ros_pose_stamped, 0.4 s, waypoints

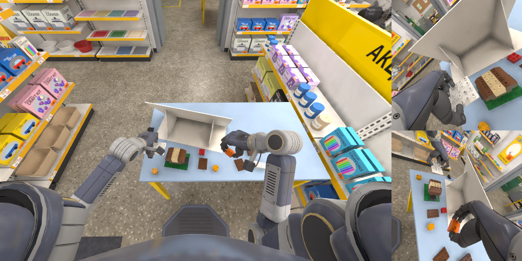R 358 -141 974, 0 0 -100, 71 70 0, 27, tips 15 27 124, 24 68 125, 6 69 125, -10 43 56, -22 42 51. L 414 198 896, 0 0 -100, -99 11 0, 30, tips 16 -16 108, 16 -78 108, 6 -45 63, -10 -43 56, -22 -42 51. Base. Head 0 56. Camera 103 2 1511, 56 0 -83, 0 -100 0
right_pose: {position: {x: 0.3585, y: -0.1413, z: 0.9737}, orientation: {x: 0.385, y: 0.923, z: 0.001, w: 0.000}}
right_gripper: {position: 0.0266}
right_thumb: {thumb_x: 0.0151, thumb_y: 0.0268, thumb_z: 0.1243}
right_index: {index_x: 0.0239, index_y: 0.0681, index_z: 0.1250}
right_middle: {middle_x: 0.0058, middle_y: 0.0687, middle_z: 0.1246}
right_ring: {ring_x: -0.0104, ring_y: 0.0426, ring_z: 0.0560}
right_little: {little_x: -0.0220, little_y: 0.0419, little_z: 0.0511}
left_pose: {position: {x: 0.4144, y: 0.1981, z: 0.8958}, orientation: {x: -0.666, y: 0.746, z: -0.002, w: 0.000}}
left_gripper: {position: 0.0301}
left_thumb: {thumb_x: 0.0157, thumb_y: -0.0163, thumb_z: 0.1077}
left_index: {index_x: 0.0158, index_y: -0.0778, index_z: 0.1081}
left_middle: {middle_x: 0.0065, middle_y: -0.0449, middle_z: 0.0626}
left_ring: {ring_x: -0.0101, ring_y: -0.0433, ring_z: 0.0557}
left_little: {little_x: -0.0220, little_y: -0.0418, little_z: 0.0507}
base: {forward: 0.0000, left: 0.0000, turn_left: 0.000}
head: {pan: 0.001, tilt: 0.977}

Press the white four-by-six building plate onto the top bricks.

right_pose: {position: {x: 0.3586, y: -0.1425, z: 0.9738}, orientation: {x: 0.385, y: 0.923, z: 0.000, w: 0.001}}
right_gripper: {position: 0.0119}
right_thumb: {thumb_x: 0.0171, thumb_y: 0.0430, thumb_z: 0.1203}
right_index: {index_x: 0.0234, index_y: 0.0601, index_z: 0.1230}
right_middle: {middle_x: 0.0060, middle_y: 0.0613, middle_z: 0.1218}
right_ring: {ring_x: -0.0105, ring_y: 0.0429, ring_z: 0.0558}
right_little: {little_x: -0.0214, little_y: 0.0411, little_z: 0.0508}
left_pose: {position: {x: 0.4023, y: 0.1092, z: 0.8869}, orientation: {x: -0.645, y: 0.765, z: -0.005, w: -0.002}}
left_gripper: {position: 0.0149}
left_thumb: {thumb_x: 0.0162, thumb_y: -0.0255, thumb_z: 0.1059}
left_index: {index_x: 0.0169, index_y: -0.0682, index_z: 0.1056}
left_middle: {middle_x: 0.0065, middle_y: -0.0450, middle_z: 0.0625}
left_ring: {ring_x: -0.0102, ring_y: -0.0436, ring_z: 0.0556}
left_little: {little_x: -0.0216, little_y: -0.0418, little_z: 0.0506}
base: {forward: 0.0000, left: 0.0001, turn_left: 0.000}
